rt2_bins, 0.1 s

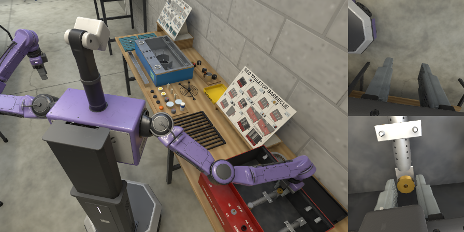R 44 -824 96, 0 0 -100, 79 62 0, 31. L 340 460 316, 0 0 -100, 82 57 0, 40. Base. Camera -498 -361 1052, 68 8 -73, 17 -98 5

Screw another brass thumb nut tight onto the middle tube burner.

0 128 128 128 127 128 128 200 128 128 128 128 128 128 146 128 128 128
